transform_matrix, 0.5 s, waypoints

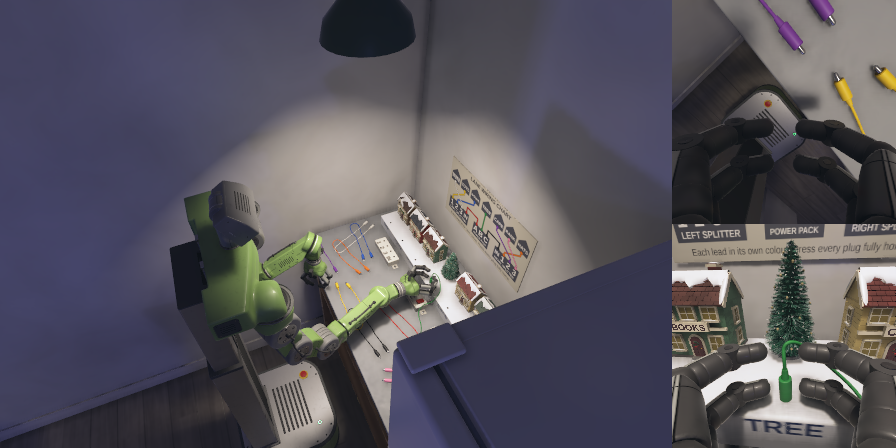R 747 -2 93, 99 9 -10, 9 -100 1, 25, tips 19 -21 131, 18 20 130, -18 21 130, -18 -21 130. L 305 185 53, 0 0 -100, 76 -64 1, 18, tips 18 17 131, 18 -17 131, -18 -17 130, -18 17 131. Base. Camera 76 -915 1532, 20 67 -71, 93 -35 -7
right matrix: 0.098 0.092 0.991 0.747 0.019 -0.996 0.091 -0.002 0.995 0.010 -0.100 0.093; gripper: 0.025; thumb: 0.019 -0.021 0.131; index: 0.018 0.020 0.130; middle: -0.018 0.021 0.130; ring: -0.018 -0.021 0.130
left matrix: 0.645 0.764 0.004 0.305 0.764 -0.645 -0.005 0.185 -0.001 0.006 -1.000 0.053; gripper: 0.018; thumb: 0.018 0.017 0.131; index: 0.018 -0.017 0.131; middle: -0.018 -0.017 0.130; ring: -0.018 0.017 0.131
base: 0.000 0.000 0.000

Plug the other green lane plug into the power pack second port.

right matrix: 0.240 -0.133 0.962 0.688 -0.021 -0.991 -0.132 -0.020 0.971 0.011 -0.240 0.162; thumb: 0.019 -0.020 0.130; index: 0.018 0.021 0.130; middle: -0.018 0.020 0.130; ring: -0.018 -0.021 0.131
left matrix: 0.645 0.764 0.005 0.304 0.764 -0.645 -0.004 0.185 0.000 0.006 -1.000 0.054; gripper: 0.017; thumb: 0.018 0.016 0.131; middle: -0.018 -0.017 0.131; ring: -0.018 0.018 0.131
